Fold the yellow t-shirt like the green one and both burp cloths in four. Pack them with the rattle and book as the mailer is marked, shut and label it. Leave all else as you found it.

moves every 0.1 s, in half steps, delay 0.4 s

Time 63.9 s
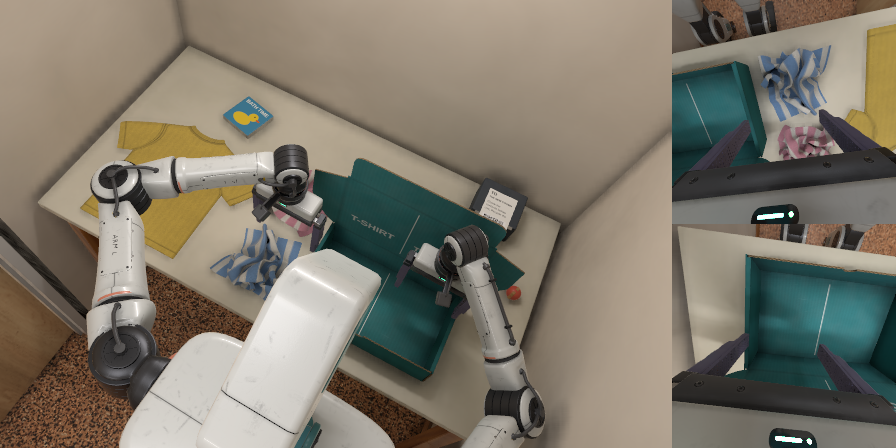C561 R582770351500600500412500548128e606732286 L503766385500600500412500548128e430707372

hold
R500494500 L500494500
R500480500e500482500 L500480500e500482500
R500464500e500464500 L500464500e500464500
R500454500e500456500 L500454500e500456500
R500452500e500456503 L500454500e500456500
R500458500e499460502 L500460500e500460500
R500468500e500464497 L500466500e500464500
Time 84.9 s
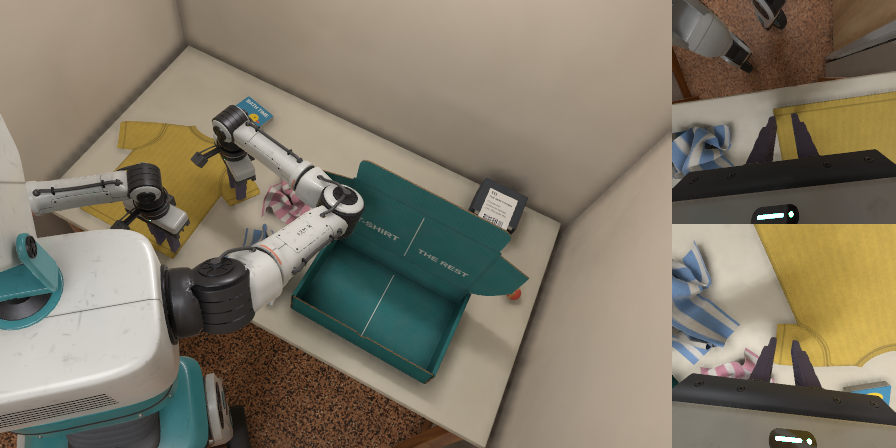C561 R471789424500600500451500587028e527717373 L435789384500600500411500545028e363719361

R499522502 L497522500
R499516502 L497516500
R499508502 L499508502
hold
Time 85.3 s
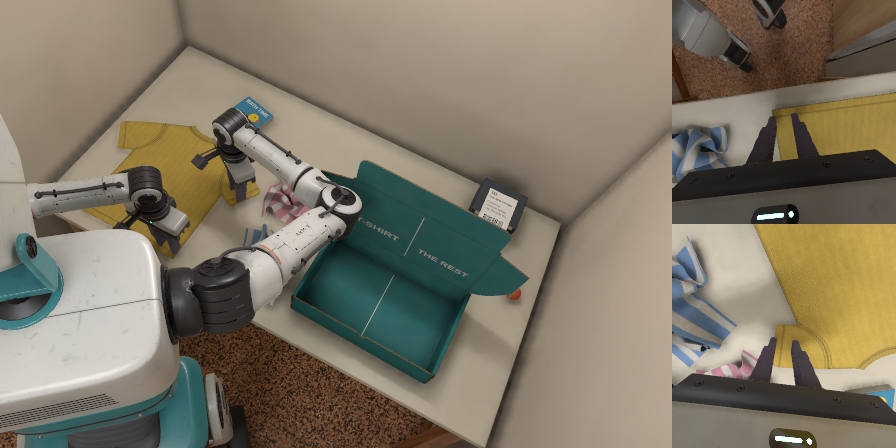C561 R471792424500600500451500587028e526719373 L434792385500600500411500545028e363720361

L500502500
hold
hold
R500504500 L500504500
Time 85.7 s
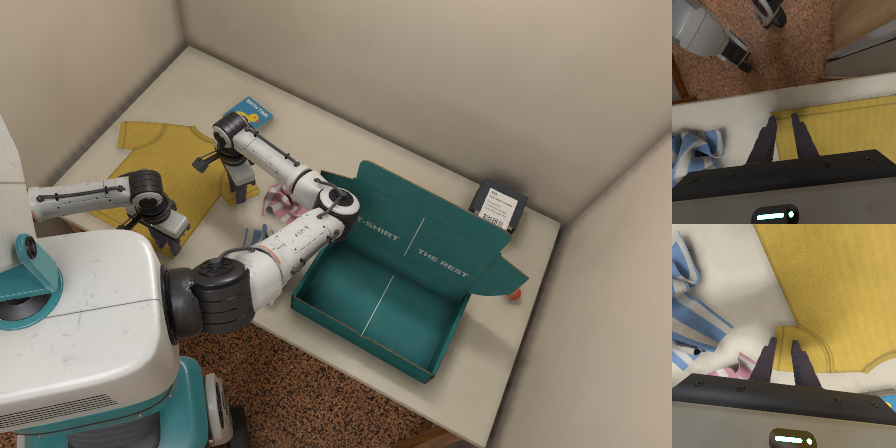C561 R471795424500600500451500587028e525720373 L434795385500600500411500545028e363721360

R500506500500500500494 L500506500500500500494
hold
hold
hold
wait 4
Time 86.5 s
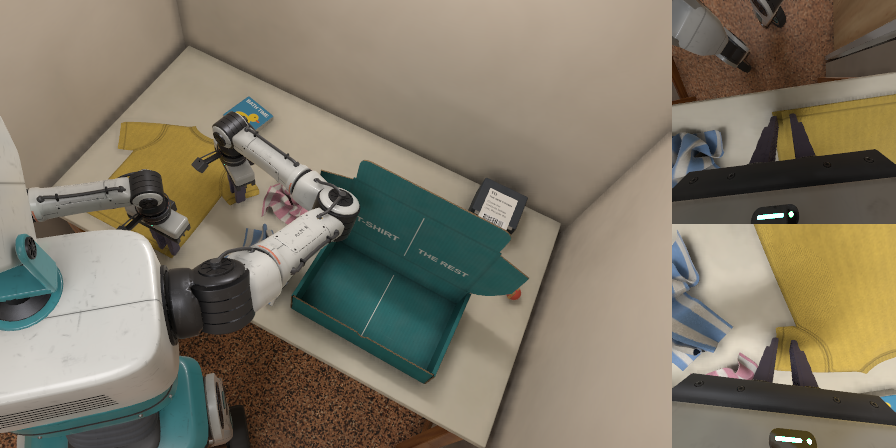C561 R471795424500600500451500587022e525720373 L434795385500600500411500545022e364721360

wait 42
R500506500500500500494 L500506500500500500494
R499506502 L499506502
R498506503500500500490 L496506502500500500490
R499506504500500500490 L495506504498500499490
R499506504500500500495 L493506502498500499490
R498506506 L493506502500500500495
R498506506500500500495 L493506502
R498506506 L492506504500500500495
R498506506
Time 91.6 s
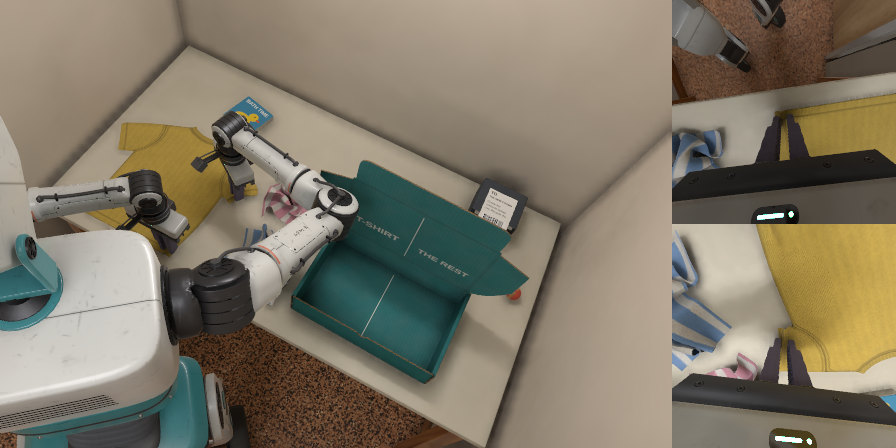C561 R470795425500600500451500587005e525720373 L433795385500600500411500545008e363721360

L495506504
hold
hold
hold
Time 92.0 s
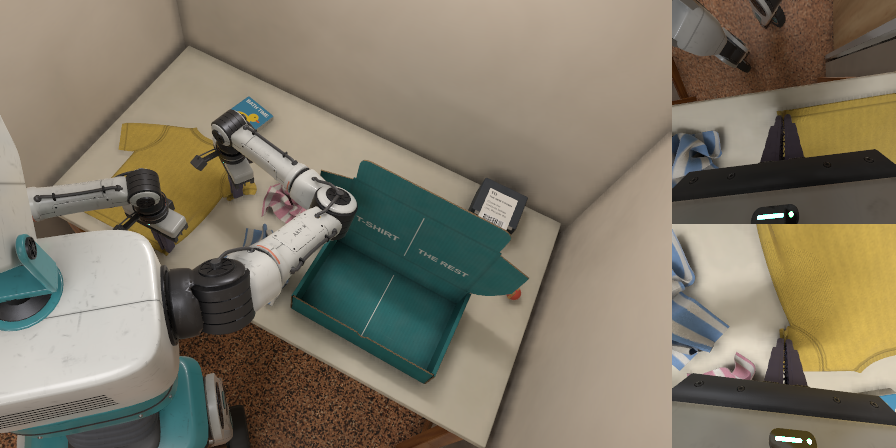C561 R470795426500600500451500587003e524720374 L433795385500600500411500545003e362721360

hold
R500496500 L500500500
R503484500500498500500 L504494498
R506472499500494500500 L511488496
R506464495500492500500 L516484492
R512464491500494500500e517478497 L521488488
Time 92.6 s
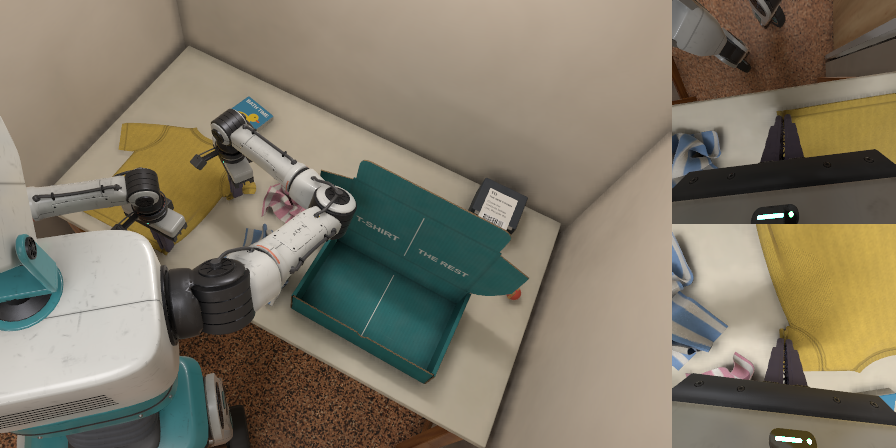C561 R470794426500600500451500587003e524720374 L432795386500600500411500545003e362721360

R517468490499494502500 L525492486
R524472488499492502500 L530494483
R527474483498492499500 L533496482
R533476479498492499500 L537498480e532494501
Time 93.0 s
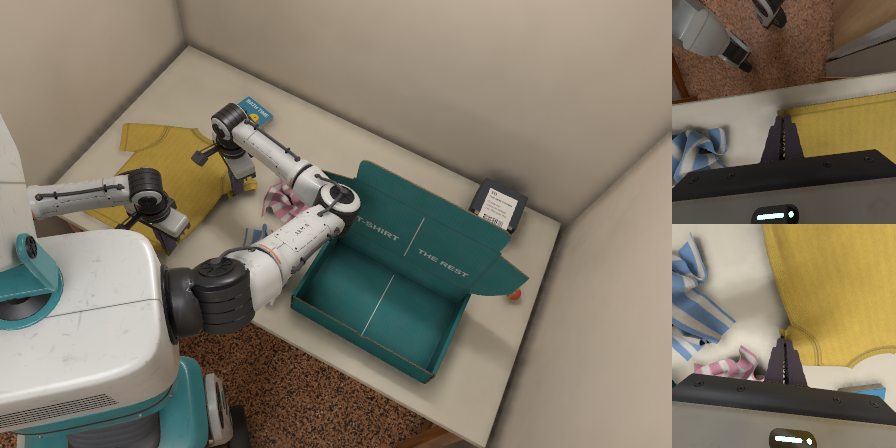C561 R471787425500600501447499585003e527717374 L436792384500600500411500545003e364720360

R537480480500492500500 L537498480e532486504
R534488480500494500500 L524498488e520488503
R525494483 L508500496
R513496492
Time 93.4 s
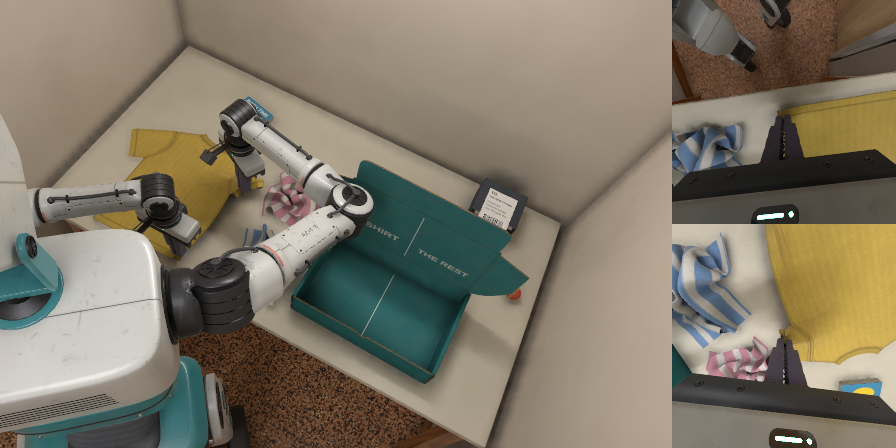C561 R476782422500600500443500582003e531714371 L442791381500600500411500545003e369720360

hold
R500500500500498500500
hold
hold
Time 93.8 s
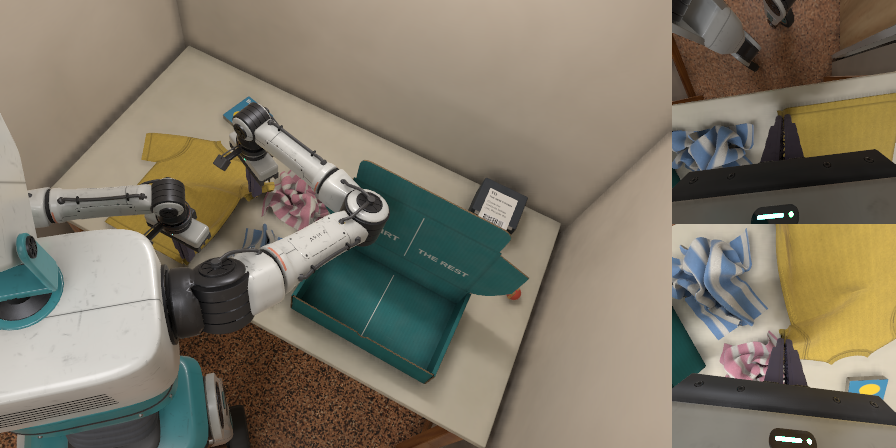C561 R483779418500600500440500580003e537710366 L446791378500600500411500545003e373718360

hold
R494496505498494499500 L500500500498500496500
R484490511498488499500 L497498500498500493500
R474484515498482496500 L494496501494500491500
R467482518496476495500 L496496502492500487500
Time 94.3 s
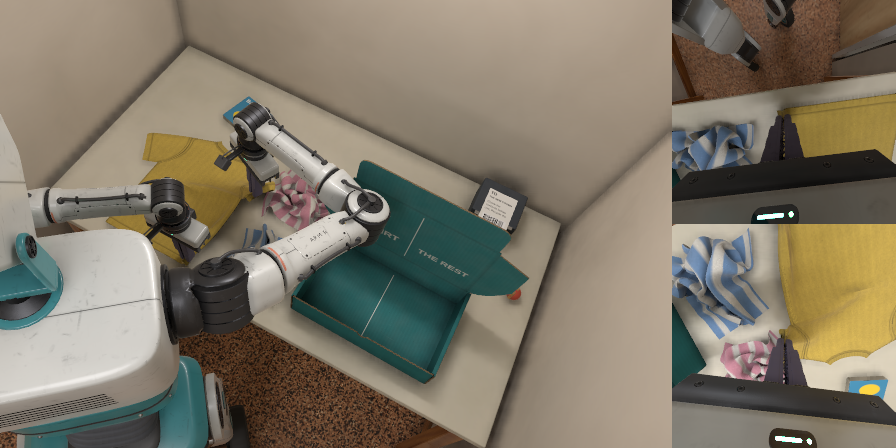C561 R483779418500600500439500579003e537710366 L446791378500600500411500545003e373718360

R463484520498474496500 L495496504492500484500
R464488518498474496500 L492496504493500485500
R466492520496474495500 L493496502492500487500
R466494520496474495500 L495498504492500487500
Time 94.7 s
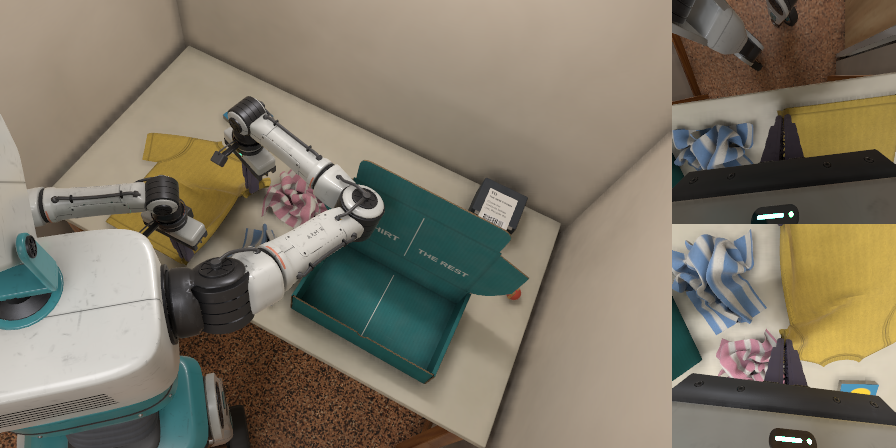C561 R480777420501600499433502574003e534711370 L445790378505600498411505545003e370719360

R466500520496474495500 L494500505492500484500
R466504520498474493500 L492500504491500481500
R463506520497474490500 L492500504490500483500
R463510520497474490500 L492500504492500484500
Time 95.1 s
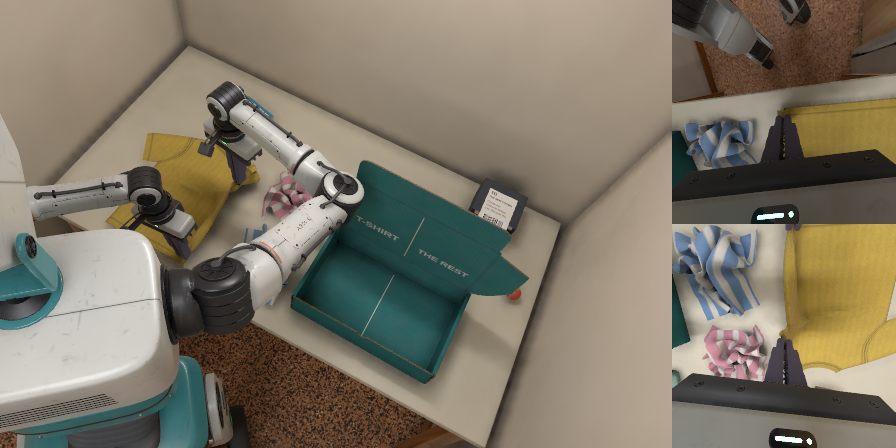C561 R472774425505600497419506559003e525712377 L444789379516598492412517544003e363721360

R466512520497476490500 L492502504492500484500
R468514516497476490500 L494502505493500482500
R470516517497474490500 L492502504490500483500
R472518514497474490500 L493500502490500483500
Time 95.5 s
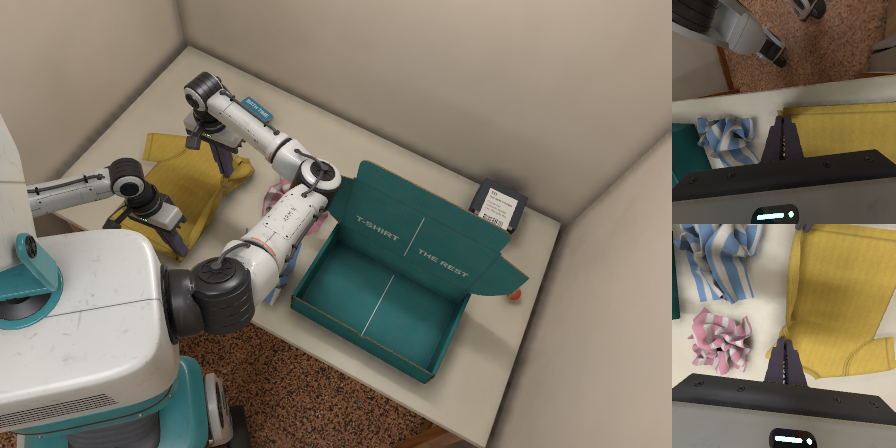C561 R463775430512599495409513539003e510712385 L442789380529594485416533543003e354725357

R475522514500476490500 L493504502490500483500
R478528513501476488500 L493504502491498481500
R479532512499476487500 L492506504493498482500
R480534510498478489500 L495506504492500484500
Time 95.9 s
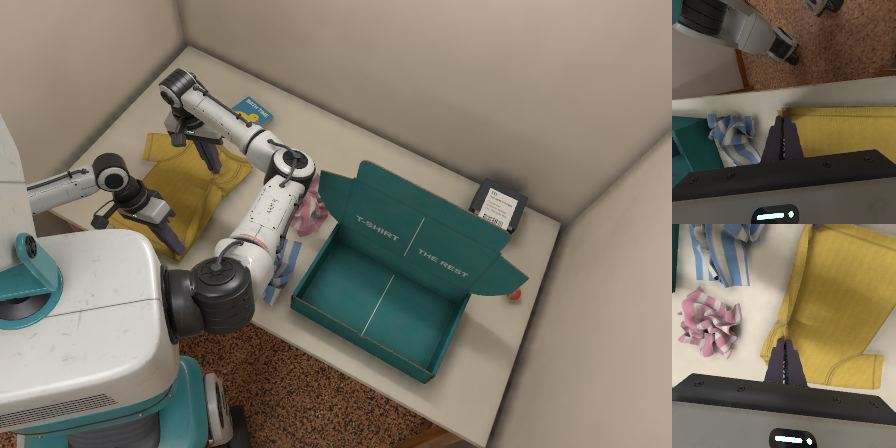C561 R457778433520598495405520523003e501712389 L441789381540590480420545540003e350728355

R484530508500482493500 L496506502492500487500
R491522506502486494500 L497504500496500489500
R496512502501492496500
hold
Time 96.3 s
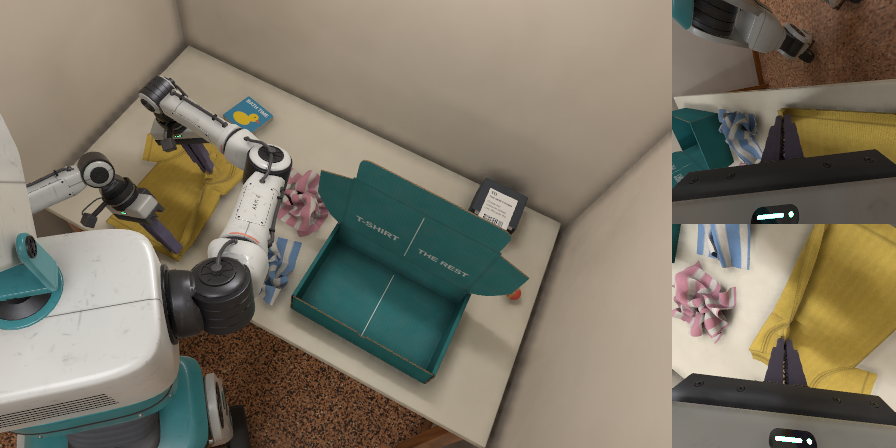C561 R451784436529596499405529505003e491713391 L439790382552582475427557537003e346732351

hold
hold
hold
hold
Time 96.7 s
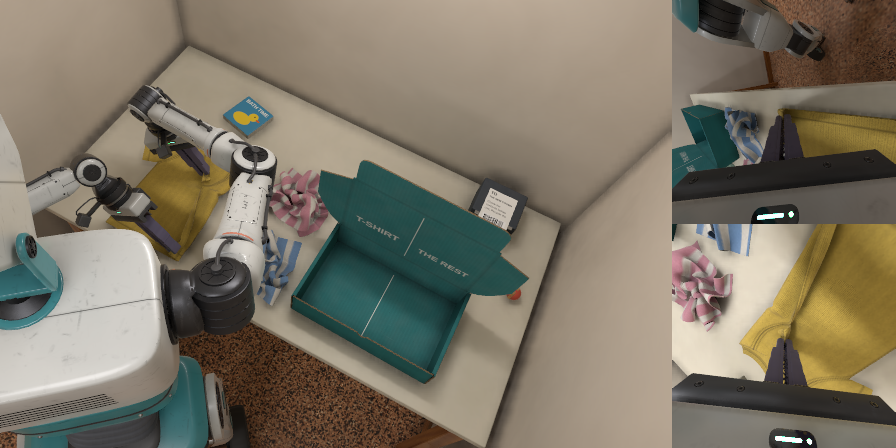C561 R449789437534594502406534495003e485715391 L439791382558576472432564534003e346734349

hold
R500500500500500500533 L500500500498500499527
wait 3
L499504502500500503500
hold
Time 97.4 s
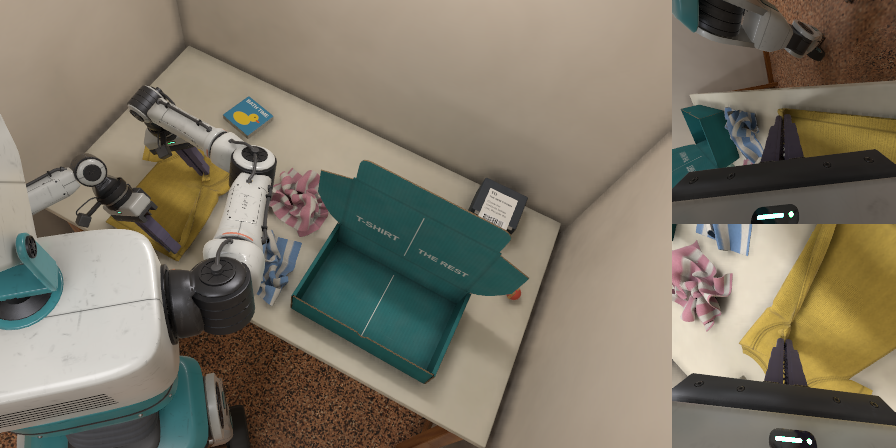C561 R449789437534594502406534495003e485715391 L439791382558576471432564534003e346734349

hold
R503500500 L501502498
R504498501 L502500497
R506498502 L505496496
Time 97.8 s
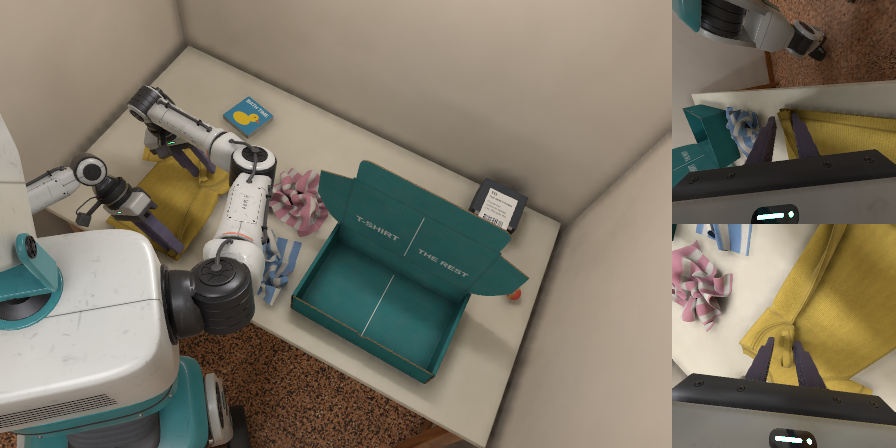C561 R449789437534594502406534495036e485715391 L439791382558576471432564534030e346734350

R506498502 L507494498
R502490501e504488505 L500490500
R496478502 L488484506
R492470504 L480480510
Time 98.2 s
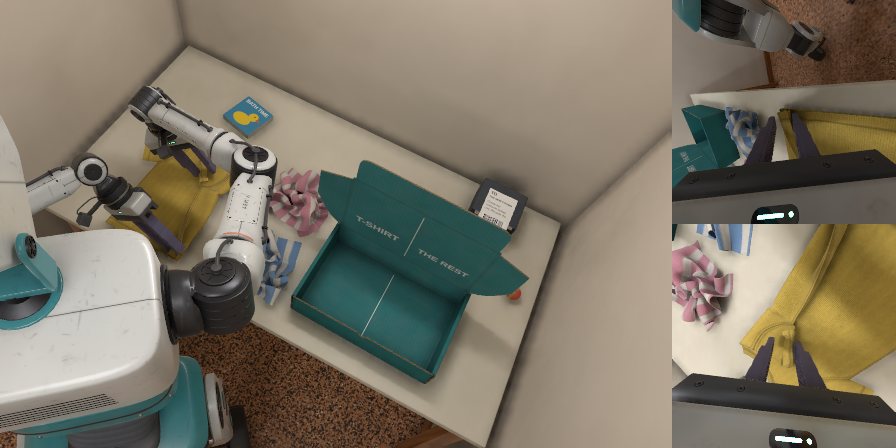C561 R450789437534594502406534495036e486715391 L439790382557577471431564534030e346734350

R491468506 L478478513
R492478504 L483484510
R496490502
hold
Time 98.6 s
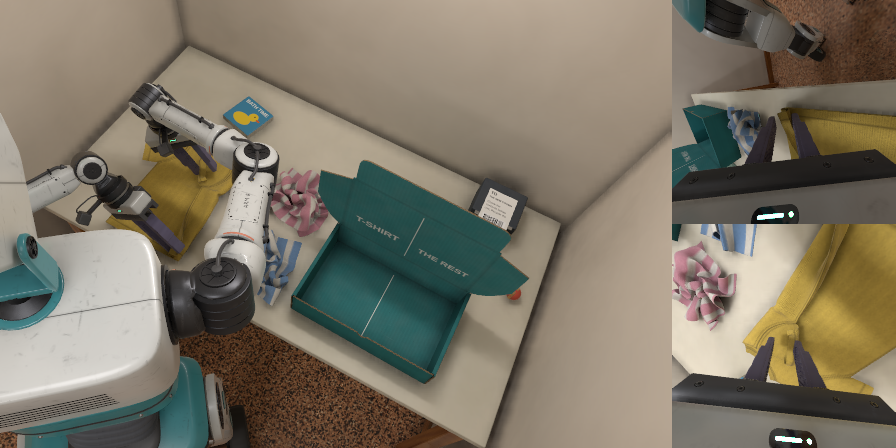C561 R450786437534594502406534495036e486713391 L439788382557577471431564534030e345733350

hold
hold
R510502500499500504500 L505502496502500507500e502488507
R522504501498500509494 L512504491507500515496
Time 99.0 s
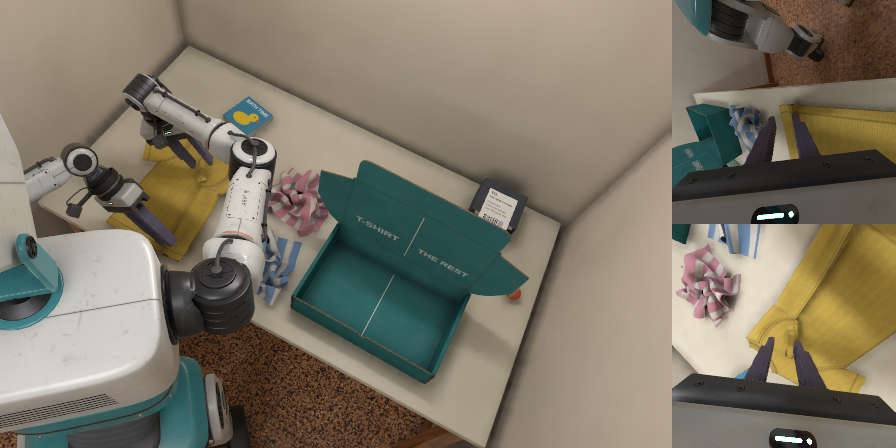C561 R448781438534594502406534495036e485711392 L435785384557577471431564534030e343732351

R530506503499500514500 L518506486512502521500
R533510502499500519489 L518508486514500528500
R530514503499500519500 L517510487516500532500
R524516501499500519496 L513512489516500532496
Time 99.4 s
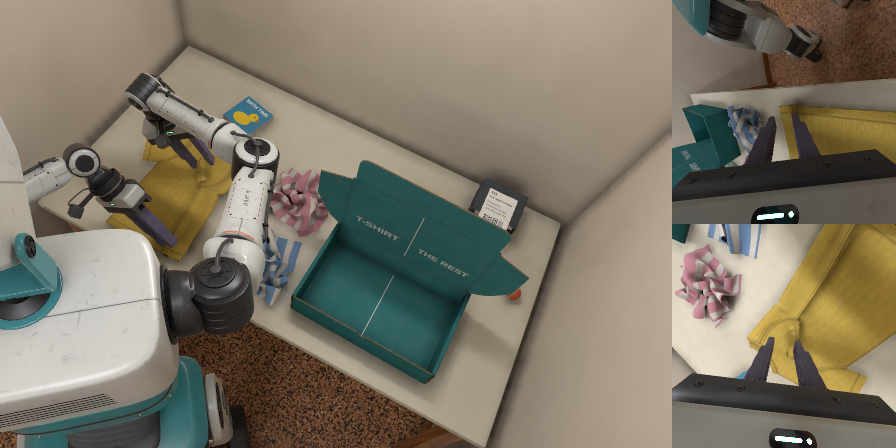C561 R450781438532595502405532495036e487711392 L436785383555579472429561535030e343731351

R514520501499500519500 L509512492516500532500
R506524502499500519500 L506514495516500532500
R502536501499500519500 L504522498515500531500
R497542500499500519500 L499528502514500528500
